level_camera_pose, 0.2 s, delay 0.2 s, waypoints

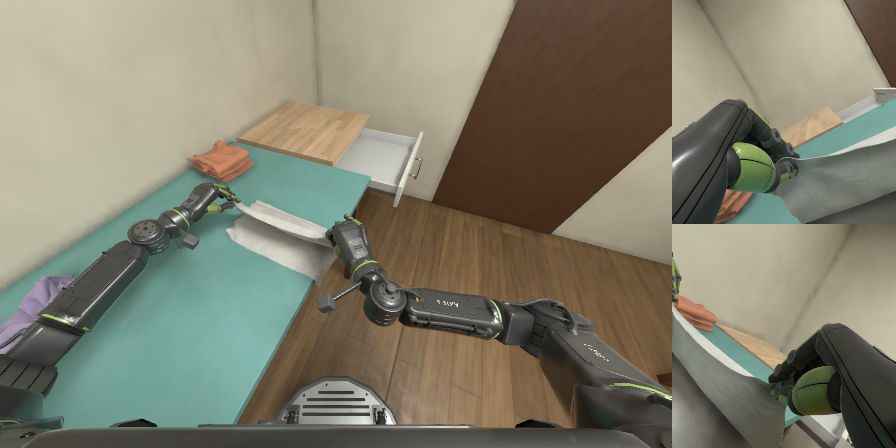R -10 446 359, -34 66 67, -17 -74 65, 0, tips 16 43 124, 23 52 126, 3 48 126, -12 47 122, -28 90 109. L -301 450 497, 41 67 62, -24 74 -63, 0, tips 14 -40 125, 22 -49 125, 4 -48 126, -12 -47 122, -28 -49 110. Base. Head 0 48. Camera 1362, 0 74 67, 100 0 0
R498611340466566567483426565000t500500500i500500500m500500500r500500500l500500500 L425612374541567562476574437000t500500500i500500500m500500500r500500500l500500500 B500500500 E500500

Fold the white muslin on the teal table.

R496614337466566567484426565001t501517493i498487495m502495497 L423615372542567562476574437001t502480492i498512495m501506497l500499500 E502501
